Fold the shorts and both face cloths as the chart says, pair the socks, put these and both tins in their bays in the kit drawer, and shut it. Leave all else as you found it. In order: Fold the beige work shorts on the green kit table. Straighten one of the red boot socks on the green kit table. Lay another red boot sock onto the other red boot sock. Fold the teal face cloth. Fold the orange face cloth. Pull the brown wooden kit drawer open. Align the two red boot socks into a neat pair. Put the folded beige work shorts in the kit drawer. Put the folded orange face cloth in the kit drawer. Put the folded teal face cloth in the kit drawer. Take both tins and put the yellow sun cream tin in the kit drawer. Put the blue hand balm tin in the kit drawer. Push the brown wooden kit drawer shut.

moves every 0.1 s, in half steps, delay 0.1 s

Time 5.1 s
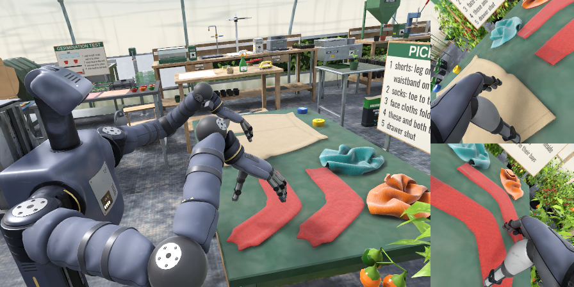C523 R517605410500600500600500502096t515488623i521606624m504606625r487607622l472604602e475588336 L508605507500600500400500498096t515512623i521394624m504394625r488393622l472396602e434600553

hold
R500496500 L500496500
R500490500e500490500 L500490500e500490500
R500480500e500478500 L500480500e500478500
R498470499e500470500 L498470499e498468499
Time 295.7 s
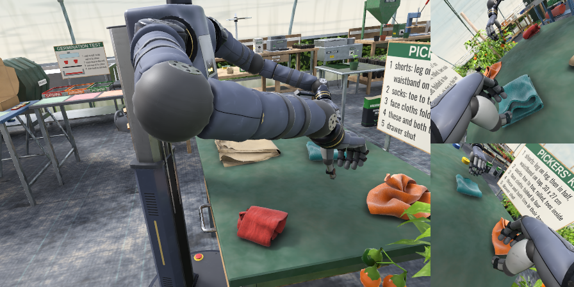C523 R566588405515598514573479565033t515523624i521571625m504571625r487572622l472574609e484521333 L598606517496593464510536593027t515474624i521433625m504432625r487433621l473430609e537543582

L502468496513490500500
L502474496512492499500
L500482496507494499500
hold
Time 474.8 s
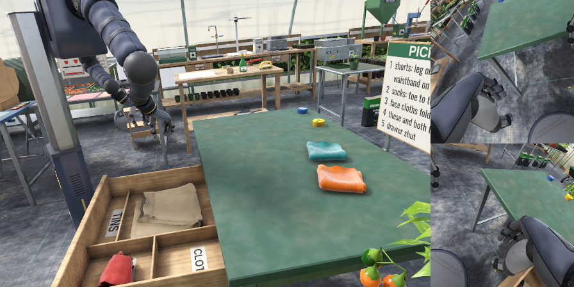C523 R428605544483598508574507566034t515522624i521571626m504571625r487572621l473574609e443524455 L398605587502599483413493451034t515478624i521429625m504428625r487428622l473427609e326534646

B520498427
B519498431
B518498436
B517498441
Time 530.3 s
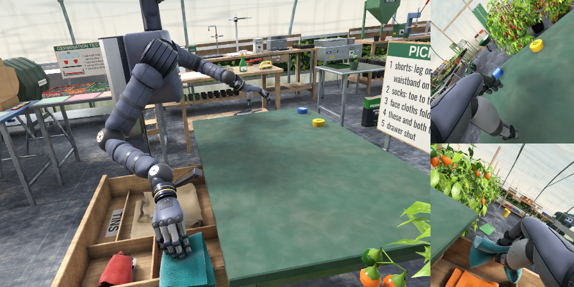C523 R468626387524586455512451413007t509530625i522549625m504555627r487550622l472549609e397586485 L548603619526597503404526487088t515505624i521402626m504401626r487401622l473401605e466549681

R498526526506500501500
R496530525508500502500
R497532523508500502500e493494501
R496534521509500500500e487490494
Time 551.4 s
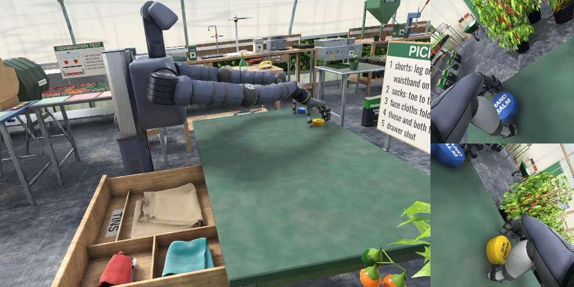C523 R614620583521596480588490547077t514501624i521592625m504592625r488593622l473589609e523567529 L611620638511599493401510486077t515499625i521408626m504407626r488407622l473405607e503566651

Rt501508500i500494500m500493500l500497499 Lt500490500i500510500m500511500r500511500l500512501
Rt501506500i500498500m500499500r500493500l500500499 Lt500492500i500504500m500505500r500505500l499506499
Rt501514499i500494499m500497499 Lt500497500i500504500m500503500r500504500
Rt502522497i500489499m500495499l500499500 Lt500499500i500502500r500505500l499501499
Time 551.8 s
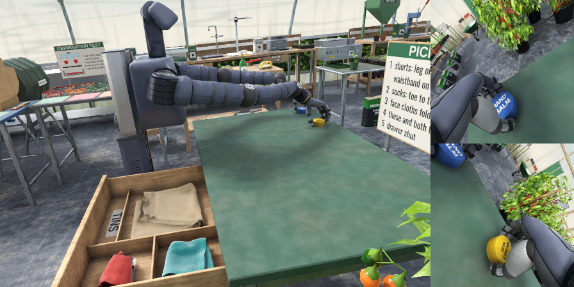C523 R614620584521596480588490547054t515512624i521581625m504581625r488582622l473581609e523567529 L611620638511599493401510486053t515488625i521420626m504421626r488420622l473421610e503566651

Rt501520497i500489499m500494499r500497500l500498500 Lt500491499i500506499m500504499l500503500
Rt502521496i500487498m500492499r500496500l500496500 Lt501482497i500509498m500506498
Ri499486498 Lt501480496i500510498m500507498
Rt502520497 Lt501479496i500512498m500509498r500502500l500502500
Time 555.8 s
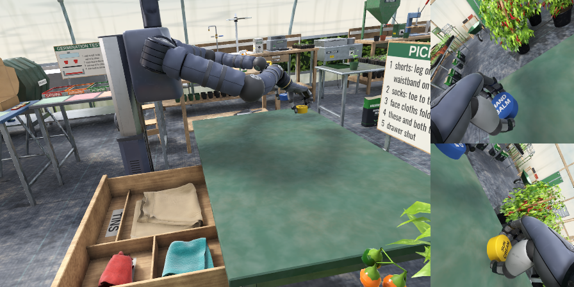C523 R588598572524596482583489554050t515516624i521580625m504580625r488574622l473576609e524554493 L582597632512599493402510484050t515488625i521422626m504422626r488429622l473426609e483542673

R433512473499494502500e487512451 L429510485
R433512473499494502500e486508453 L428510487499498502500
R434514471500494500500e483512453 L427510486
R434514471500494500500 L428510484500498500500
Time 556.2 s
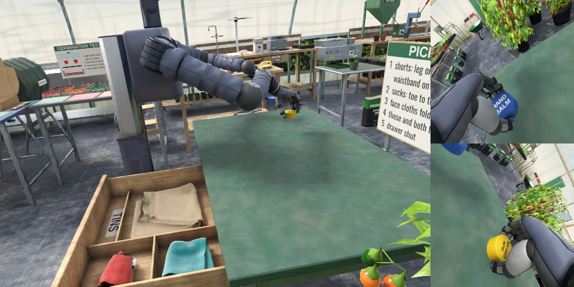C523 R573601566525596484581489558050t515516624i521580625m504580625r488574622l473576609e520557481 L566599629512599493402511482050t515488625i521422626m504422625r488429622l473426609e474543678

R434512471499494502500 L428510484500498500500
R434512471499494502500 L429510485e465498516
R433514473500494500500 L428512487500498500500e468494515
R435514474500494500500 L428510487
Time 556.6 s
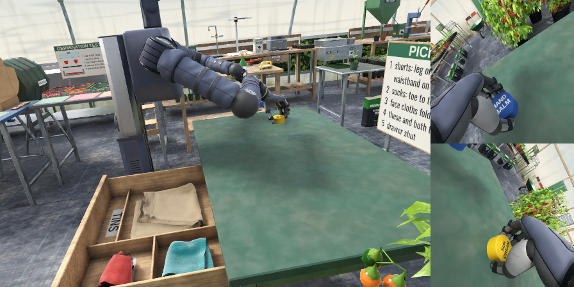C523 R558604560525596485578489562050t515516624i521580625m504580625r488574622l473576609e515561471 L550602626512599493402511481050t515488625i521422626m504422625r488429622l473426609e465543683

R436514472499494502500 L429510485499498502500
R439512474499494502500 L434510485
R445512477500494500500 L441508488
R458510481500496500500e485500477 L453506490500498500500
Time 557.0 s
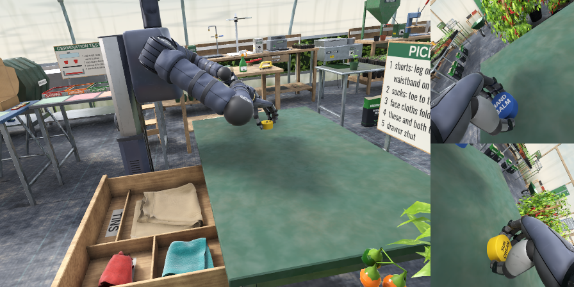C523 R544607554526596486575489566050t515516624i521580625m504580625r488574622l473576609e510563463 L535604622513599493403511479050t515488625i521422626m504422625r488429622l473426609e458543685

R472506488 L468504493
R487502496499498502500 L486502497
hold
L500500500
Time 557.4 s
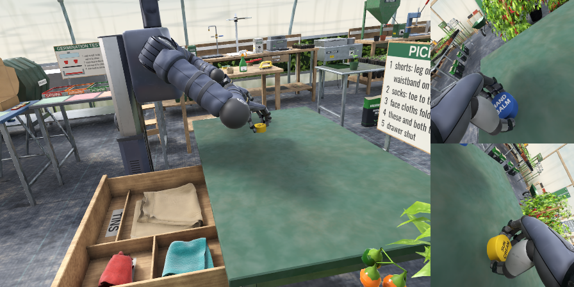C523 R537609551526596487573489567050t515516624i521580625m504580625r488574622l473576609e507564460 L528605621513599494403511478050t515488625i521422626m504423625r488429622l473426609e455544686

hold
hold
B500500497
B500500491
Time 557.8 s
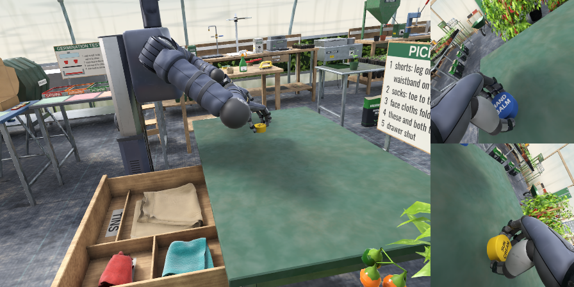C523 R537609551526596487573490567050t515516624i521580625m504580625r488574622l473576609e507563460 L528605621513599494403511478050t515488625i521422626m504423625r488429622l473426609e455544686

B500500484
B500500478
R499498497 B500500473
L501500498 B500500468
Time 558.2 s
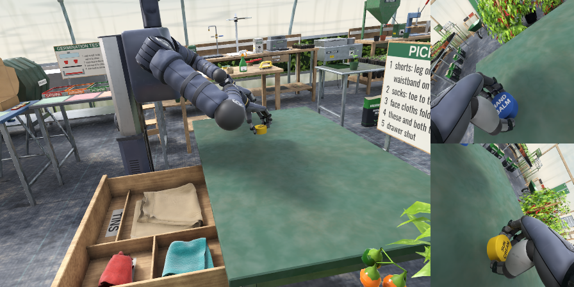C523 R537609545525596485577490564050t515516624i521580625m504580625r488574622l473576609e503563456 L531605615512599493402511484050t515488625i521422626m504423625r488429622l473426609e460543685

B500500463
B500500457
B500500452
R499500497 L499498497 B500500447
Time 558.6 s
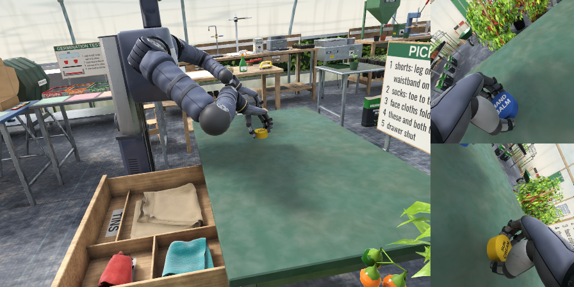C523 R536609531523596482584490554050t515516624i521580625m504580625r488574622l473576609e492563448 L538605602511599491401511495050t515488625i521422626m504423625r488429622l473426609e475544680

B500500443
B500500439
B500500435
B500500431
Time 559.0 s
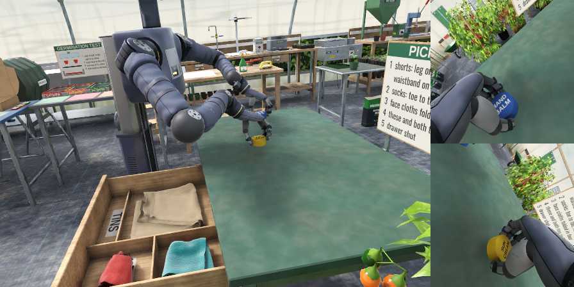C523 R530609511520596478592490538050t515516624i521580625m504580625r488574622l473576609e473563437 L546605580509599490401511513050t515488625i521422626m504423625r488429622l473426609e497544669

B500500428
B500500425
B500500422
B500500420
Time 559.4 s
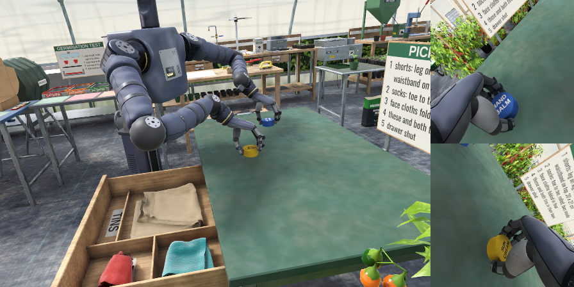C523 R519609489514596475598490516050t515516624i521580625m504580625r488574622l473576609e447563429 L549605552507599488407511535050t515488625i521422626m504423625r488429622l473426609e521544650

L498500499 B500500418
B500500417
B500500416
L500498500 B500500416
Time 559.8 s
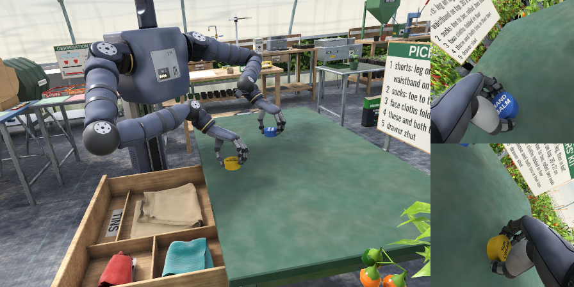C523 R500609467507596472599490491050t515516624i521580625m504580625r488574622l473576609e416563428 L545605521504599486419511557050t515488625i521422626m504423625r488429622l473426609e542544623

B500500415
B500500416
B500500416
B500500418
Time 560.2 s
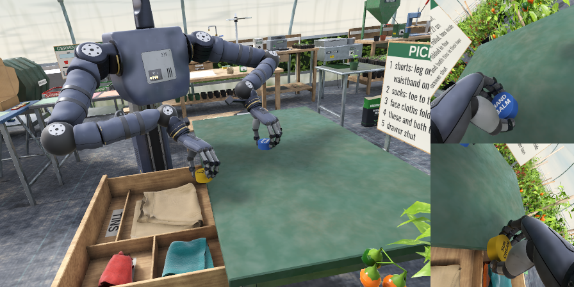C523 R476609450500596471594490466050t515516624i521580625m504580625r488574622l473576609e384563434 L533605491500599486436511576050t515488625i521422626m504423625r488429622l473426609e556544590

B500500419
B500500421
B500500423
B500500426
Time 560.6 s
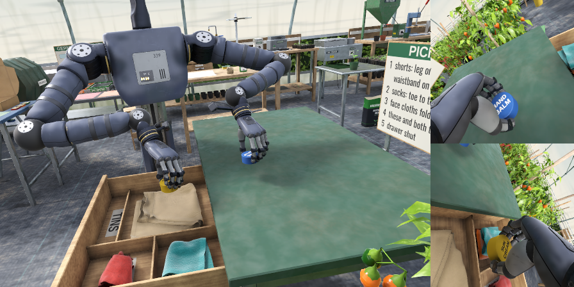C523 R449609441493596472582490444050t515516624i521580625m504580625r488574622l473576609e356563447 L515605466497599486457511590050t515488625i521422626m504423625r488429622l473426609e562544556

B500500430
B500500433
B500500437
B500500441
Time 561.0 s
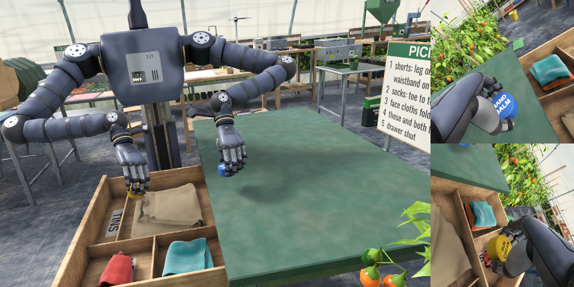C523 R425609438487596474569490428050t515516624i521580625m504580625r488574622l473576609e335563465 L495605449494599487477511597050t515488625i521422626m504423625r488429622l473426609e559544526

B500500446
B500500450
B500500455
L502500501 B500500460
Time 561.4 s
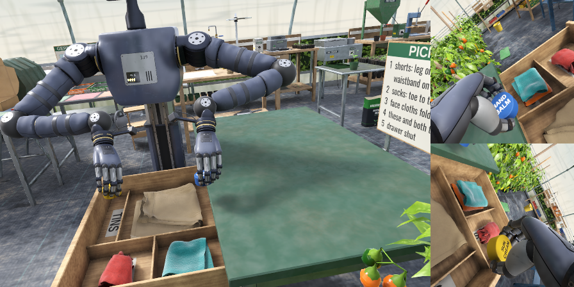C523 R406609439483596476556490418050t515516624i521580625m504580625r488574622l473576609e322563481 L477605438492599489493511599050t515488625i521422626m504423625r488429622l473426609e553544503

B500500466
B500500471
R502500501 B500500476
B500500482
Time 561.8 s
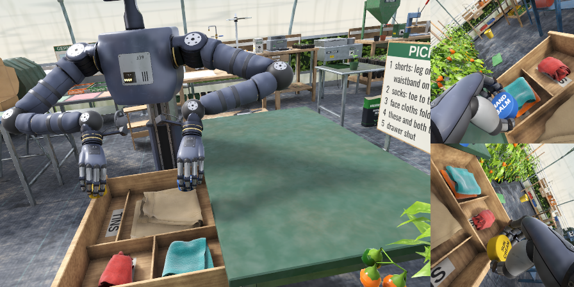C523 R395609442481596478547490413050t515516624i521580625m504580625r488574622l473576609e315563493 L465605434491599489503511599050t515488625i521422626m504423625r488429622l473426609e547544490

R503500499 L504498502 B500500489
B500500495
hold
L499500502
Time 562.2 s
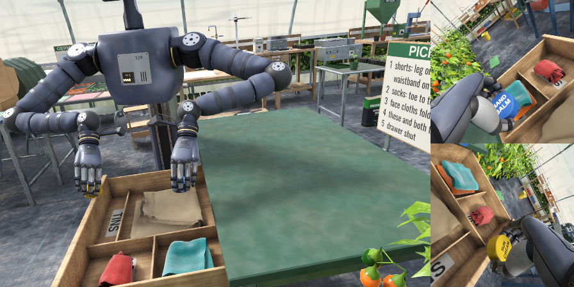C523 R392609443480596479545490411050t515516624i521580625m504580625r488574622l473576609e313564497 L462605433490599490506511599050t515488625i521422626m504423625r488429622l473426609e545543485

hold
hold
R500500500
R502508501
R504518504
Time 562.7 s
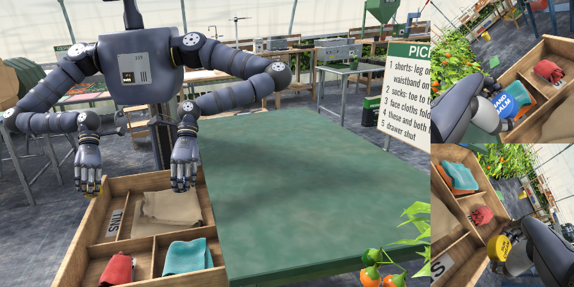C523 R392609442480596479545490411050t515516624i521580625m504580625r488574622l473576609e313563497 L462605433490599490506511599050t515488625i521422626m504423625r488429622l473426609e545544485

R506528505500498500500
R506538505
R506544505500498500500
R504548504500498500500
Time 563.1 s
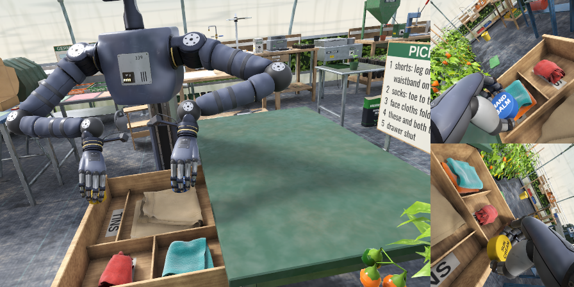C523 R394617444480596479546490412050t515516624i521580625m504580625r488574622l473576609e314566498 L462605433490599490506511599050t515488625i521422626m504423625r488429622l473426609e545544485

R504548504
R503548504498498499500e507514508
R499550502
R498550499
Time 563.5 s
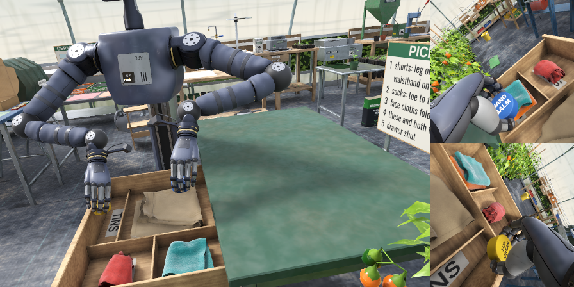C523 R395627444481596478547489412050t515516624i521580625m504580625r488574622l473576609e316570501 L462605433490599490506511599050t515488625i521422626m504423625r488429622l473426609e545544485

R499550502
R499548502
R499548502
R498548499
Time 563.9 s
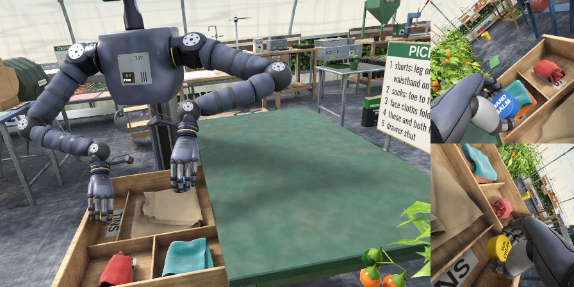C523 R394639444481596478547489412050t515516624i521580625m504580625r488574622l473576609e318574503 L462605433490599490506511599050t515488625i521422626m504423625r488429622l473426609e545544485

R500546500e513510502
R500540500
R500532500
R499522502
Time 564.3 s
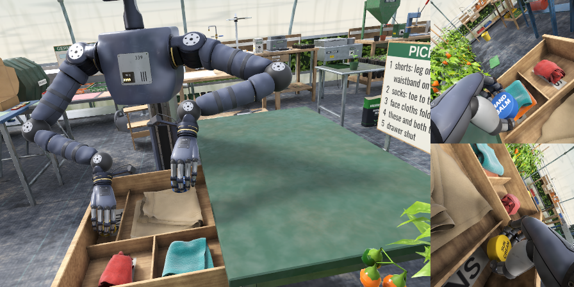C523 R394648444481596478547489412050t515516624i521580625m504580625r488574622l473576609e320577504 L462605433490599490506511599050t515488625i521422626m504423625r488429622l473426609e545543485

R499510502
hold
hold
hold
R500504500
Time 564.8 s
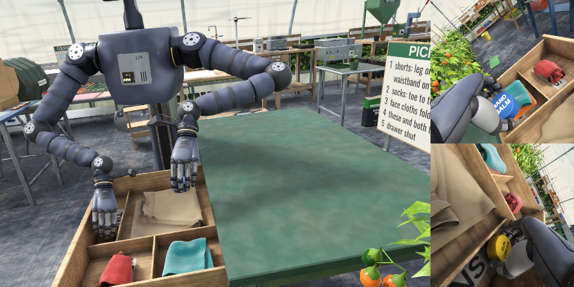C523 R394651444481596478547489412050t515516624i521580625m504580625r488574622l473576609e321578505 L462605433490599490506511599050t515488625i521422626m504423625r488429622l473426609e545544485

R500510500
R500512500
R500512500
R500512500
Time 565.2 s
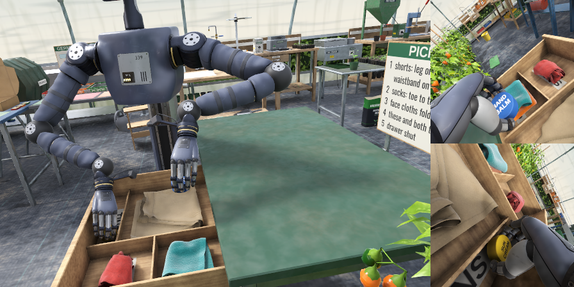C523 R394653444481596478547489412050t515516624i521580625m504580625r488574622l473576609e322579506 L462605433490599490506511599050t515488625i521422626m504423625r488429622l473426609e545544485

R500510500
hold
hold
R500500500
hold
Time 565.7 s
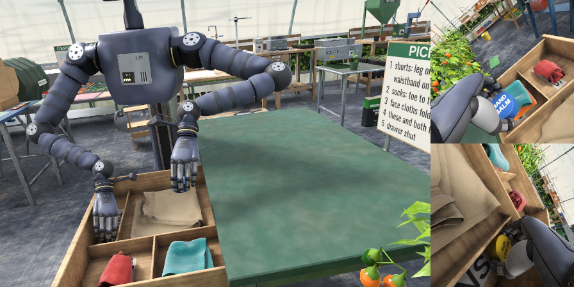C523 R394655444481596478547489412050t515516624i521580625m504580625r488574622l473576609e323580506 L462605433490599490506511599050t515488625i521422626m504423625r488429622l473426609e545544485

Rt500510499i500493500m500496500
Rt500503500i500498500m500499500
Rt500499500i500501500m500501500r500501500l500501500
Rt500498500i500502500m500502500r500503500l500503500
Rt500497500i500503500m500503500r500504500l500504500
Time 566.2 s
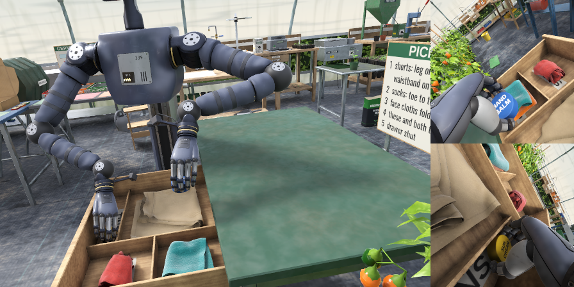C523 R394654444481596478547489412052t515514624i521582626m504582625r488575622l473577609e323580506 L462605433490599490506511599050t515488625i521422626m504423625r488429622l473426609e545544485

Rt500496500i500504500m500504500r500505500l500505500
Rt501492500i500505500m500505500r500511500l500510500
Rt501491500i500503500m500503500
hold
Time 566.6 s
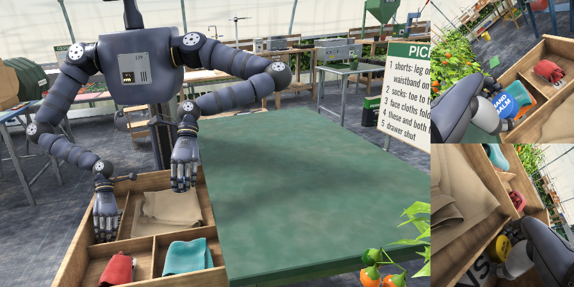C523 R394654444481596478547489412062t515509624i521586626m504587625r488584622l472587610e323580506 L462605433490599490506511599050t515488625i521422626m504423625r488429622l473426609e545544485

Rt501495500
hold
Rt501498500
Rt501500500
Rt501506500i500498500m500498500
Rt501511500i500496500m500497500
R500500500t501513500i500495500
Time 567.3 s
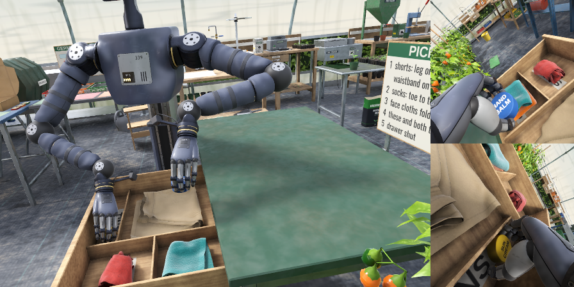C523 R394654444481596478547490412065t515506624i521586626m504586625r488588622l473589609e323580506 L462605433490599490506511599050t515488625i521422626m504423625r488429622l473426609e545544485

R500492500500500500500t500498500i500502500m500501500
R500482500
R500474500m500502500
hold
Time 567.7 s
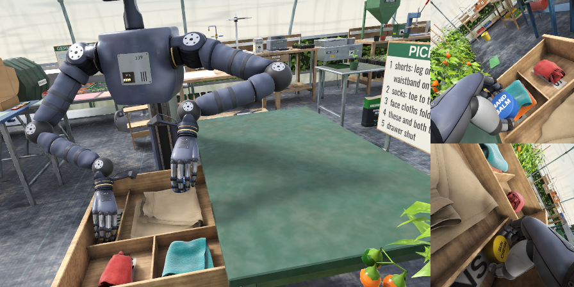C523 R394652444481596478547490412063t515508624i521586626m504586625r488588622l473589609e322579506 L462605433490599490506511599050t515488625i521422626m504423625r488429622l473426609e545544485

hold
R500498500
R500490500
R500480500
